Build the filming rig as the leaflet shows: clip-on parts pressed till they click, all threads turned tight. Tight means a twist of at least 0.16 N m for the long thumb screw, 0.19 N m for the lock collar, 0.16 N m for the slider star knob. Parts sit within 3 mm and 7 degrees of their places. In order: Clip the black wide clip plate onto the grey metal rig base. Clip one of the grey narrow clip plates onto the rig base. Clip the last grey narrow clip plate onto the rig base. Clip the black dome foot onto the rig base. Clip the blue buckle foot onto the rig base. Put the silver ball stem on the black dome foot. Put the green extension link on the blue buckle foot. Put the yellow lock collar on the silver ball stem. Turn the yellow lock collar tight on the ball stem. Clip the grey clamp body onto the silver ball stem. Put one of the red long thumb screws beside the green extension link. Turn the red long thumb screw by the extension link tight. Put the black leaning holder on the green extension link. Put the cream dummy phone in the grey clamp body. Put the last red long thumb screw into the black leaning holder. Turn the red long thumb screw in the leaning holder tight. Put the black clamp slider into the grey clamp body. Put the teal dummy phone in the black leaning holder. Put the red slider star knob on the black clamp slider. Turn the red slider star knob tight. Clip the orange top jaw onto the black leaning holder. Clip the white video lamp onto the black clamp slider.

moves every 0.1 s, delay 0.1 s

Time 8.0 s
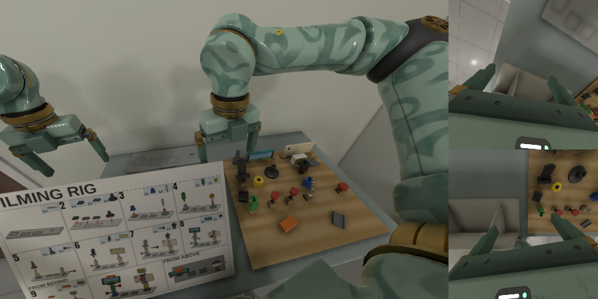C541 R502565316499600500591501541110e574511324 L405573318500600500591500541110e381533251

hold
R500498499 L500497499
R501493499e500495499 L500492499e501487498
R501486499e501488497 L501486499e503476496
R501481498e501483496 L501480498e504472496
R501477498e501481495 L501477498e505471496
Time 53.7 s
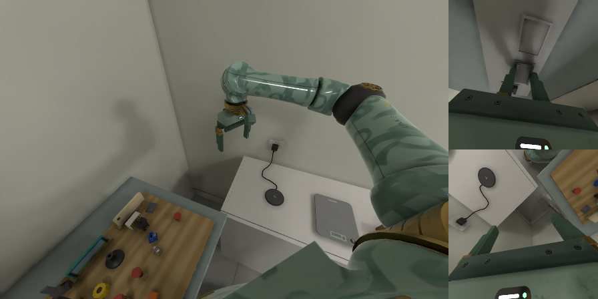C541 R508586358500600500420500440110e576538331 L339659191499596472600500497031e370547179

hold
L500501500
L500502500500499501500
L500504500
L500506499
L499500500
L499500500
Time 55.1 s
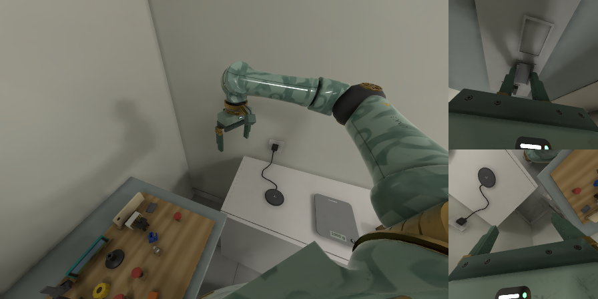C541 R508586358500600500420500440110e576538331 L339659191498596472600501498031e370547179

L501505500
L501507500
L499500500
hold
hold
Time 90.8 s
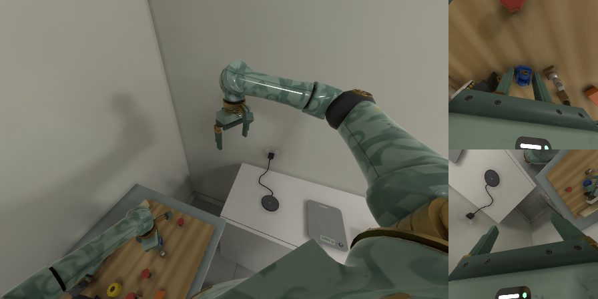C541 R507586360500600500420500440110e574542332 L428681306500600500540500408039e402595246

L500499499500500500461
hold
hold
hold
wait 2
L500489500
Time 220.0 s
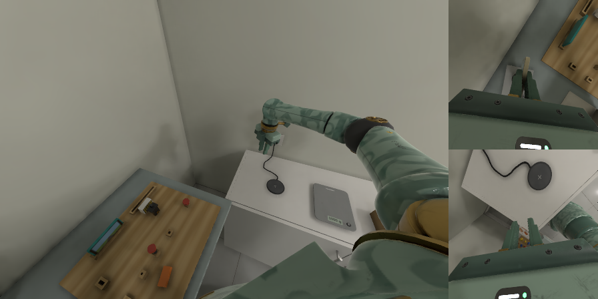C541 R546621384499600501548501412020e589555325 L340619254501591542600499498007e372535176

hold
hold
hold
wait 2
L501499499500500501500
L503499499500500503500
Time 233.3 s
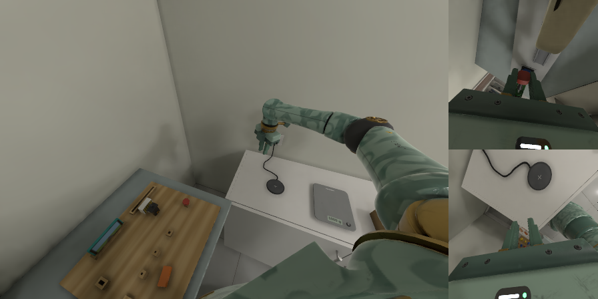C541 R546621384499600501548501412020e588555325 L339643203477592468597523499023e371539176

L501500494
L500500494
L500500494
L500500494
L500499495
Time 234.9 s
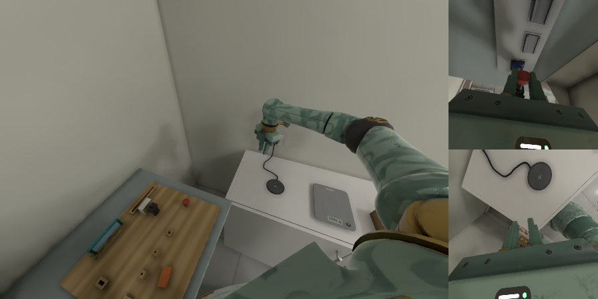C541 R546621384499600501548501412020e588555325 L340643199522592467597476498023e370546181

L501500499500500495517
hold
hold
hold
L500500500501500502500
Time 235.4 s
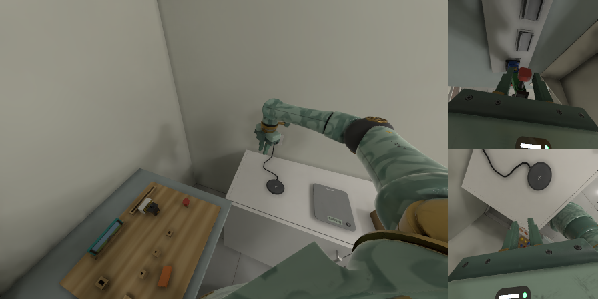C541 R546621384499600501548501412020e588555325 L340643199534588467593463498040e369551184

L499499500502500514500
L498497500504499528500
L499495501506499533500
L499494503507499531500
L500496504505500519500
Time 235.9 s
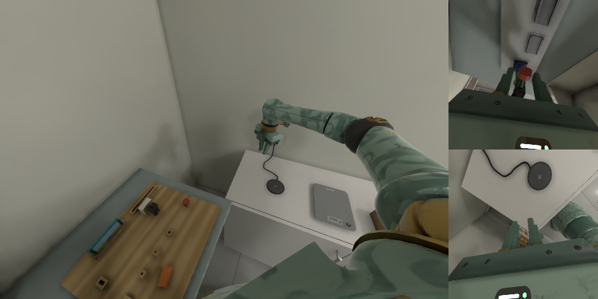C541 R546621384499600501548501412020e588555325 L339642199502596471600498498040e371538176

hold
hold
hold
hold
hold
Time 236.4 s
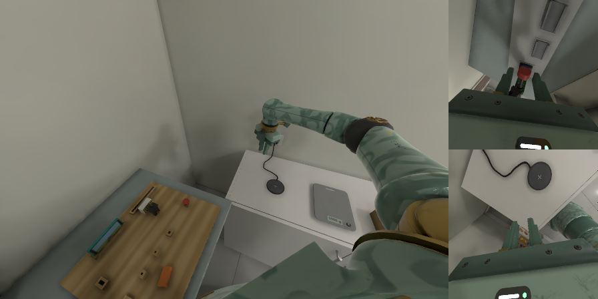C541 R546621384499600501548501412020e588555325 L340642199486596475599514499040e373533174

hold
L507501500501500500500
L512506500
L507523500
L497537500
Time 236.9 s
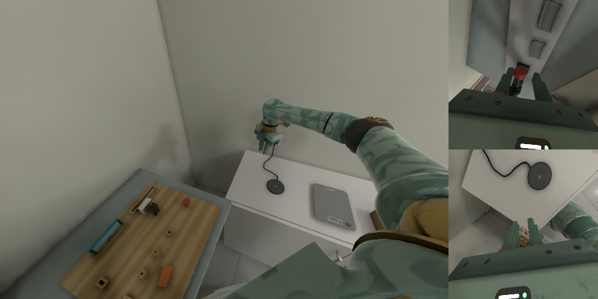C541 R546621384499600501548501412020e588555325 L342643200485596476599515499040e373533174

L485527500
L478504500
L487477500
L502462499
L516474499
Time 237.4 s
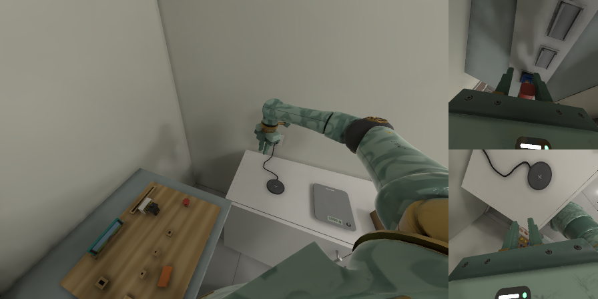C541 R546621384499600501548501412020e589555325 L336649200486596476599514499040e371539177

L523497500
L513522500
L498537500
L486527500
L479504499
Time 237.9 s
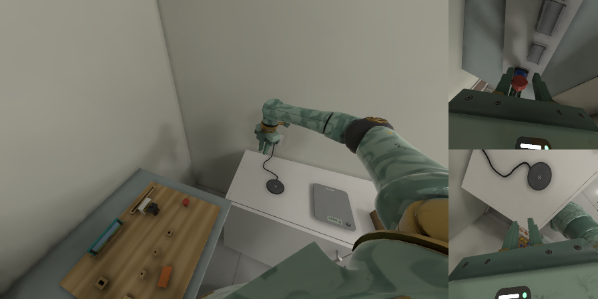C541 R546621384499600501548501412020e588555325 L341650200485596476599515499040e371539176

L487477500
L503463499
L516474499e507479487
L523496499e504493493
L513522500
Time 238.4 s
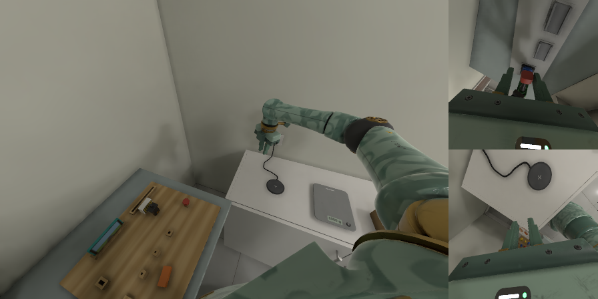C541 R546621384499600501548501412020e588555325 L339642199486596476599515499040e372534174

L498537500
L486527501
L479505500
L487477499
L503462499
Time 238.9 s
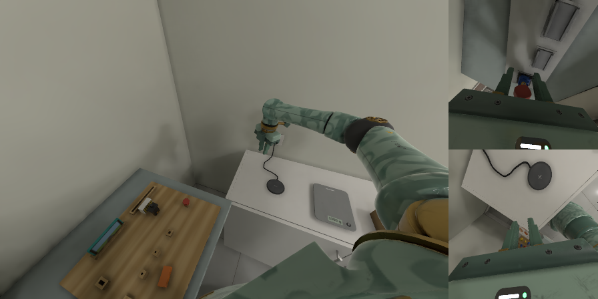C541 R546621384499600501548501412020e589555325 L337652200486596476599514499040e371542177

L516473499
L522496499
L513523500
L499538501
L486527500
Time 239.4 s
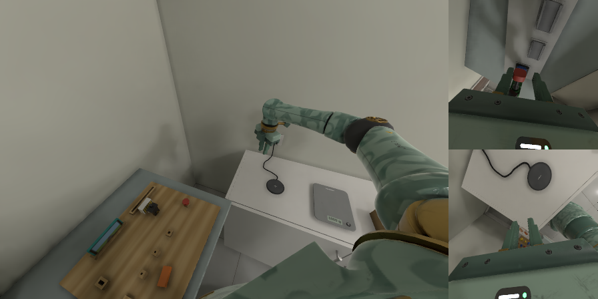C541 R546621384499600501548501412020e588555325 L342646200485596476599515499040e372536175

L479504500
L487477500
L502462499
L516473499
L523496500
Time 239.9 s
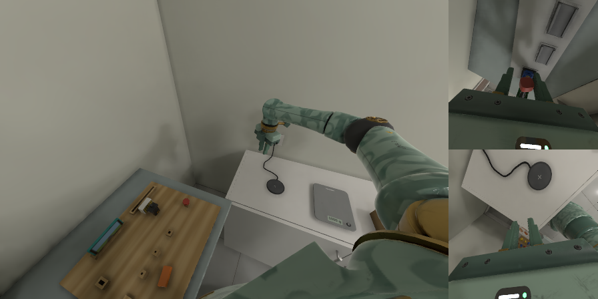C541 R546621384499600501548501412020e588555325 L337644200486596476599514499040e372536175

L513523500
L498538501
L486527500
L479504499
L487477499
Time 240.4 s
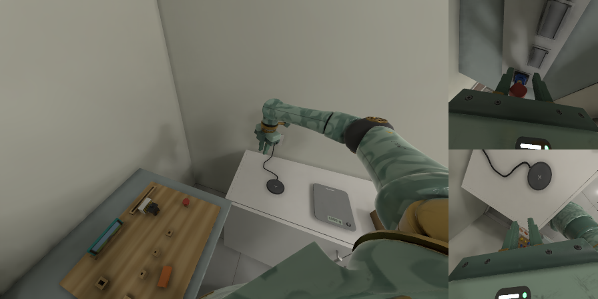C541 R546621384499600501548501412020e589555325 L339653200486596476599514499040e371541177

L502462499
L516473499
L523496499
L513522500
L501538501
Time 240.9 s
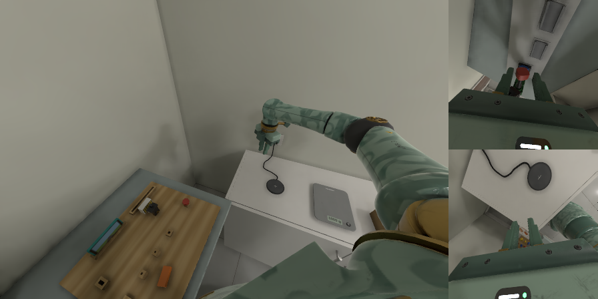C541 R546621384499600501548501412020e588555325 L341642200485596476599515499040e372533174

L498529501
L501511499
hold
hold
hold
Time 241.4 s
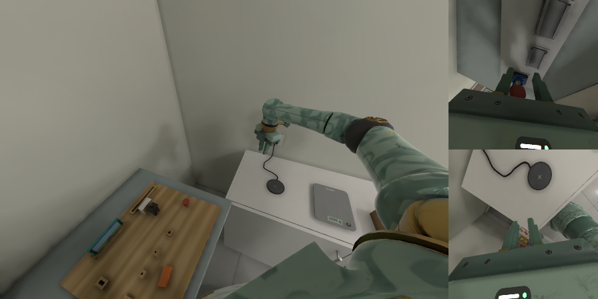C541 R546621384499600501548501412020e588555325 L341653200486596476599514498040e371541177

L488499500
L478494500
L486476500
L502462499e507473486
L516473499
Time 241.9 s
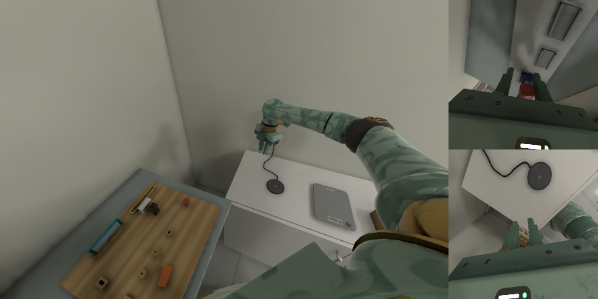C541 R546621384499600501548501412020e589555325 L336649200486596476599514499040e371539177

L523496499
L513522499
L500538501
L498529500
L501511499
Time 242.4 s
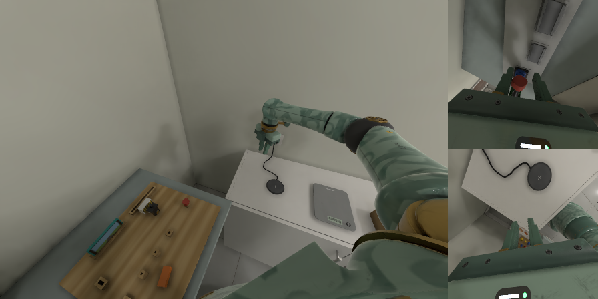C541 R546621384499600501548501412020e588555325 L341650200485596476599515499040e371539176

hold
hold
hold
L488498501
L478493501
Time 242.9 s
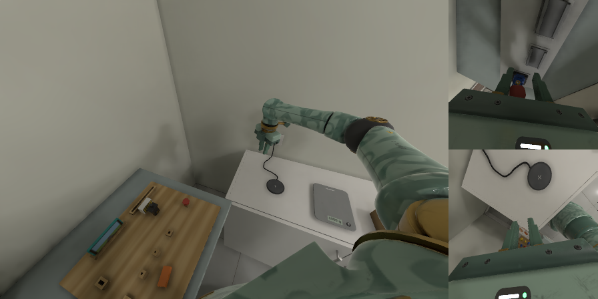C541 R546621384499600501548501412020e588555325 L341653200486596476599514499040e371541177

L486477500
L502463498
L516473499
L523496500
L513523500
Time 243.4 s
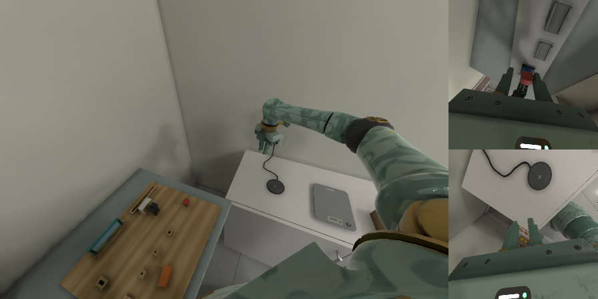C541 R546621384499600501548501412020e588555325 L339642200486596476599515499040e373533174

L500538500
L498529500
hold
L502501499
hold
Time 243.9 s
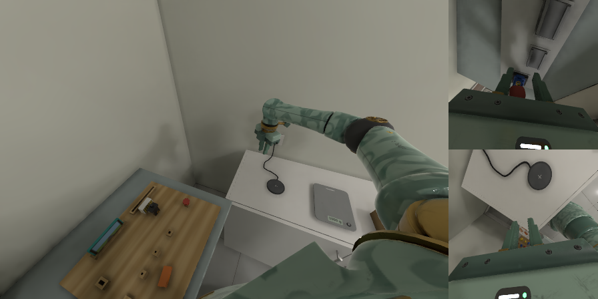C541 R546621384499600501548501412020e589555325 L341653200486596476599514499040e371541177

hold
L496491499
L492481499500500501500
L494476499500500510500
L499478499500500517500
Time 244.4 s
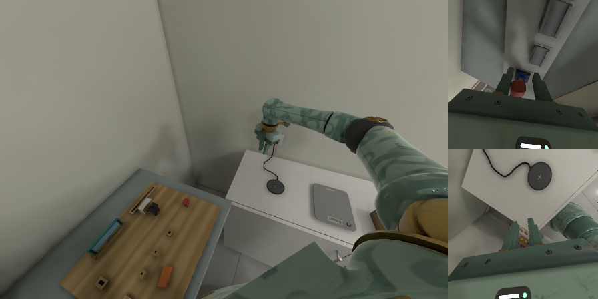C541 R546621384499600501548501412020e588555325 L340649200485596476599515499040e372538176

L501487500501500512500
L500496500501500504479
hold
hold
hold
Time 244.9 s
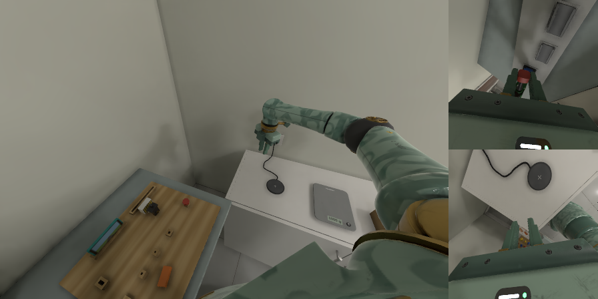C541 R546621384499600501548501412020e588555325 L339643199470592477595531499024e373533174

L500500499500500499500
L501500499499500490494
L501501499499500480500
L501501499499500477500
L501500499499501476500
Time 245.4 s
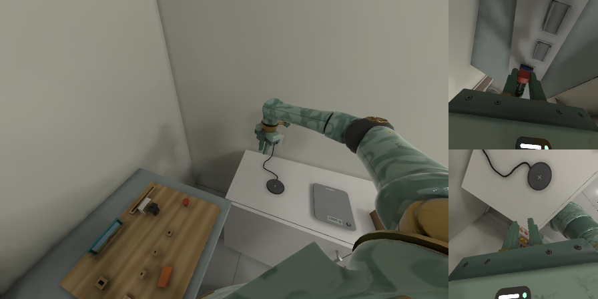C541 R546621384499600501548501412020e588555325 L339643199484596476599516499023e372534174

L502500499500501476500
L502500499500501478500
L501500500500501486500
hold
hold
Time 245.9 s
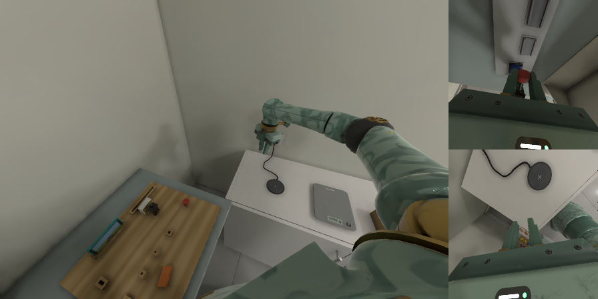C541 R546621384499600501548501412020e588555325 L341643199523594476597476498023e370543179

hold
hold
hold
L501502500
hold
hold
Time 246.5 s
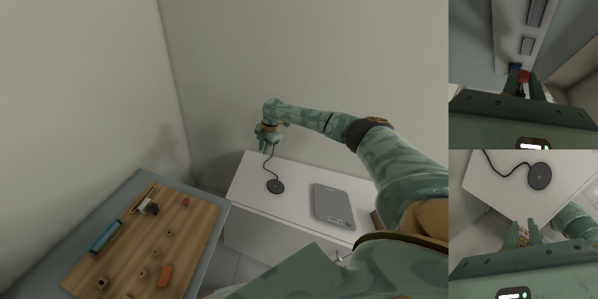C541 R546621384499600501548501412020e588555325 L340643199523594475597476498023e370543179

L500501499
hold
L500501499500500500517
hold
hold
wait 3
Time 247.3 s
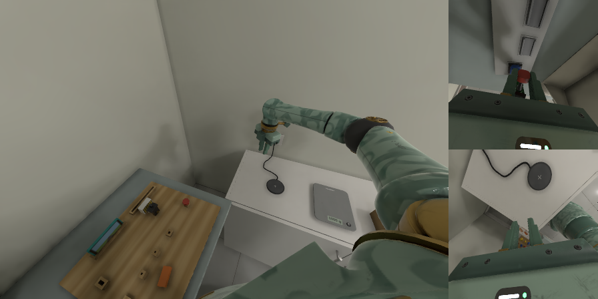C541 R546621384499600501548501412020e588555325 L340643199523594475597476498023e370543179

hold
hold
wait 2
L499497501500499516500
L498494503500499530500
L500494504501500526500
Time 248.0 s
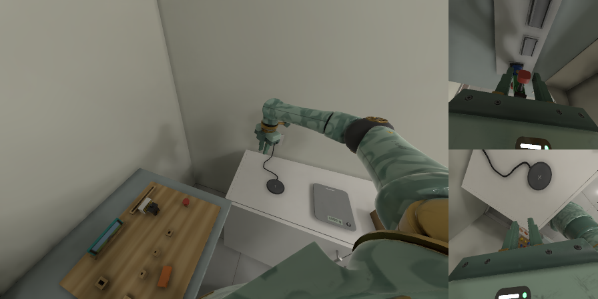C541 R546621384499600501548501412020e589555325 L340643199513596475599486499040e371540177

L501498503502500516500e504490493
L499500501501500508500
hold
hold
hold
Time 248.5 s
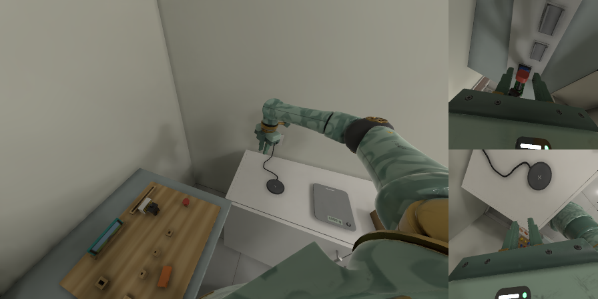C541 R546621384499600501548501412020e589555325 L340642201486596477599514499040e373534174

hold
hold
L506501497
L511506496
L506523498
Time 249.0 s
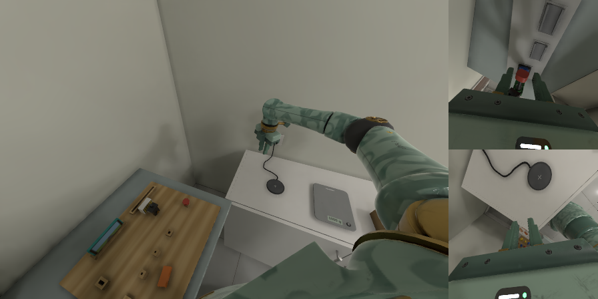C541 R546621384499600501548501412020e588555325 L341642200486596476599514499040e373533174

L497537500
L486527500
L478504500
L487477500
L503462499
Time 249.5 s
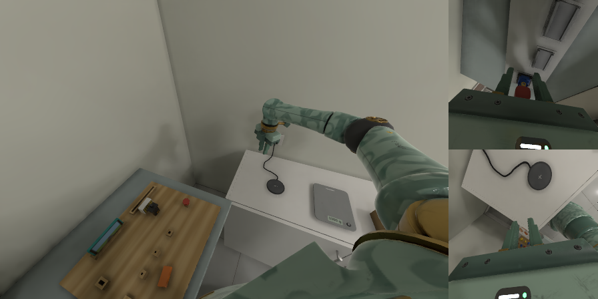C541 R546621384499600501548501412020e589555325 L337652200486596476599514499040e371542178

L516473499
L523497499
L513523500
L500538501
L498529500
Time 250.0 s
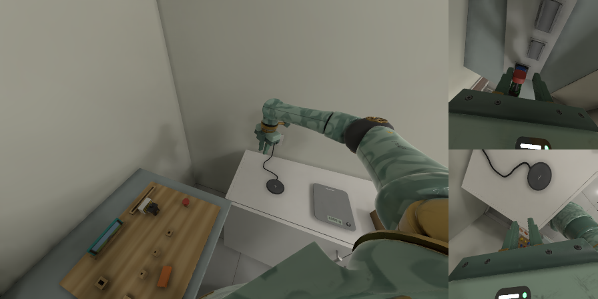C541 R546621384499600501548501412020e588555325 L342646200485596476599515499041e372535175

hold
hold
hold
L501500500
L499500500
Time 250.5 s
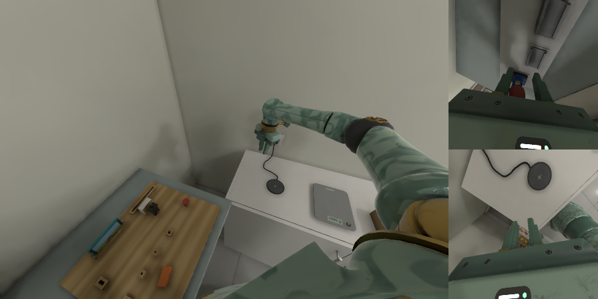C541 R546621384499600501548501412020e588555325 L341653200486596476599514499041e371541177

L488498500
L479493500
L487477500
L501463500
L516473499
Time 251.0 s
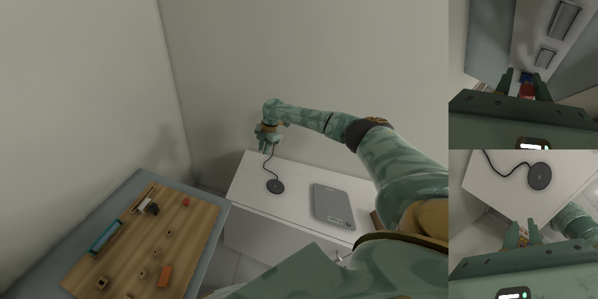C541 R546621384499600501548501412020e589555325 L336649200486596476599514499040e371539177

L523496499
L513523500
L500538501
L499529500
L501511499
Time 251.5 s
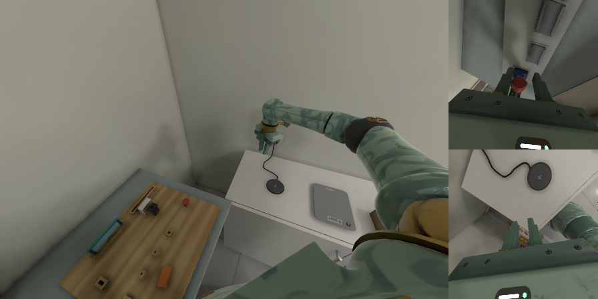C541 R546621384499600501548501412020e588555325 L341651200486596476599514499041e371539176

hold
hold
hold
L488498500
L478493500
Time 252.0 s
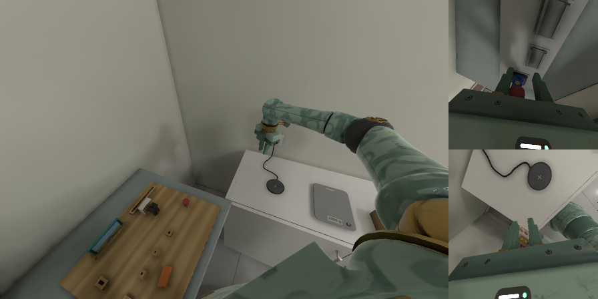C541 R546621384499600501548501412020e588555325 L341653200486596476599514499041e371541177

L486477500
L502463499e507473486
L516473499
L523496499
L513523499
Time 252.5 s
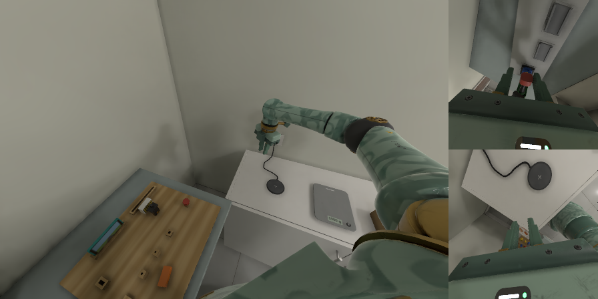C541 R546621384499600501548501412020e588555325 L339642200486596477599514499040e373534174

L500538500
L499529500
L501511499
hold
hold
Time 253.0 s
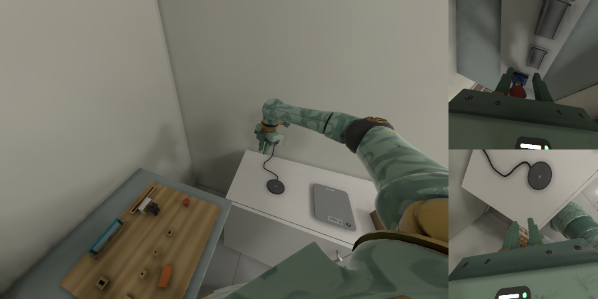C541 R546621384499600501548501412020e589555325 L341653200486596476599514499041e371541177

hold
L496491500
L492482500500500503500
L493481498500500515500
L498484497500499528500
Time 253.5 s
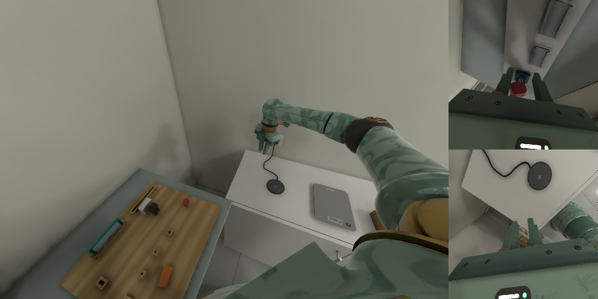C541 R546621384499600501548501412020e588555325 L340650200484596476599516499040e372539176

L500485499501499534500
L499489502502500524500
L499496502501500509479
hold
hold
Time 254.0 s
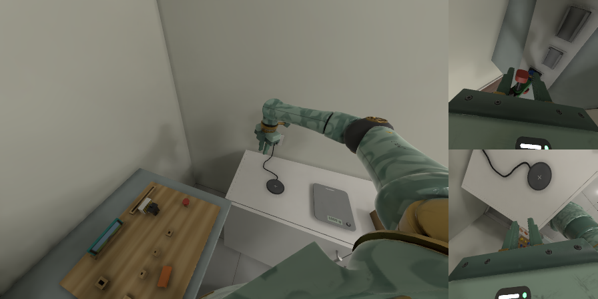C541 R546621384499600501548501412020e588555325 L339643199447581477584555500024e372536175

L501500500500500500500
L501500499500500500494
L501501499500500494500
L501501499499500486500
L502501499500500482500
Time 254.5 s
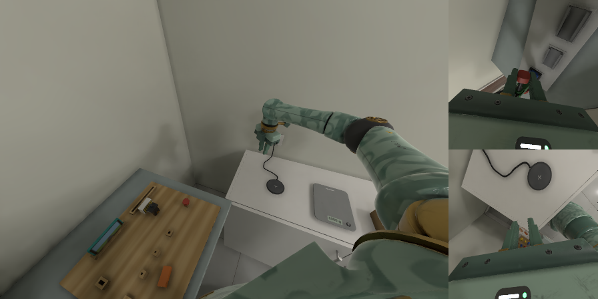C541 R546621384499600501548501412020e588555325 L339643199449583477585552499024e372536174

L502501499500500482500
L502501500500500488500
L501501500501500495500
hold
hold
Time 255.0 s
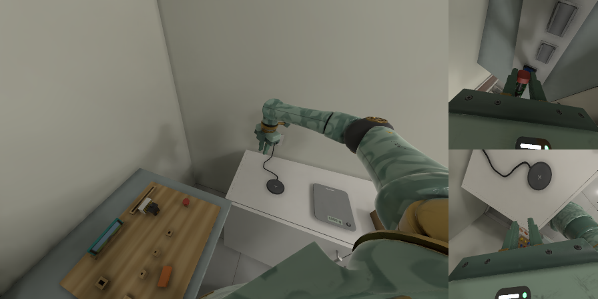C541 R546621384499600501548501412020e588555325 L339643199470592476595531499023e373533174

L502501499500500491500
L503501499499500483500
L503501499500500481500
L503501500500500483500
L503501500500500489500
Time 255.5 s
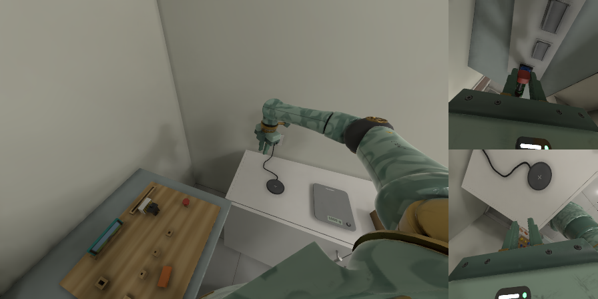C541 R546621384499600501548501412020e588555325 L339643199488596476599512498024e372534175

hold
hold
L501499500500500500500
hold
hold
